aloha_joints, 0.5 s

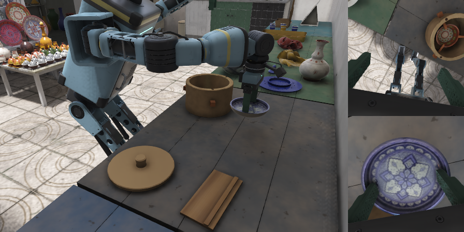R joints 120 34 -90 69 -90 92 -130, 630 -268 124, 0 -1 -100, -27 -96 1, 95. L joints 146 28 -76 91 -62 115 -107, 443 129 402, 0 0 -100, 0 -100 0, 110. Torso joints 387. Base. Camera 564 -1104 514, -21 85 -48, 97 23 -1
[2.556, 0.490, -1.326, 1.593, -1.082, 1.999, -1.875, 1.00, 2.094, 0.598, -1.573, 1.200, -1.565, 1.598, -2.266, 0.87, 0.387, 0.000, 0.000, 0.000]

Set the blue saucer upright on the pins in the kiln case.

[2.554, 0.491, -1.327, 1.595, -1.083, 1.998, -1.874, 1.00, 2.180, 0.598, -1.559, 1.538, -1.481, 1.661, -1.922, 0.89, 0.388, 0.000, 0.000, 0.000]
